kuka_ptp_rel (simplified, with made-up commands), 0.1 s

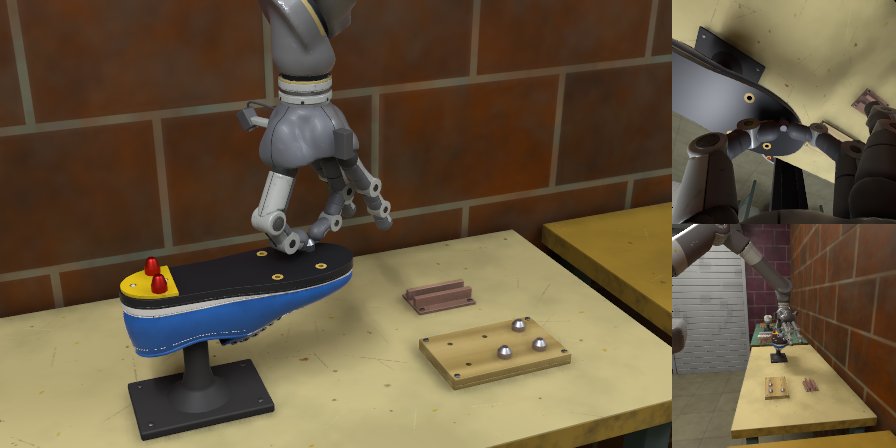R joints -33 44 -24 91 7 57 67, 637 172 177, 0 1 -100, 14 -99 -1, 9, tips 0 -18 159, 30 109 168, 0 15 160, -30 108 169. Torso joints 827. Base. Camera -113 767 626, 70 -59 -41, -65 -76 -1

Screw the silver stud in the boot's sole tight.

PTP_REL {A1 -1.93, A2 0.93, A3 -2.94, A4 -0.27, A5 2.33, A6 1.27, A7 9.59}
GRIP(0.0)
SET_index({index_x 0.0, index_y -2.5, index_z 1.5})
SET_ring({ring_x 0.0, ring_y -2.6, ring_z 1.6})
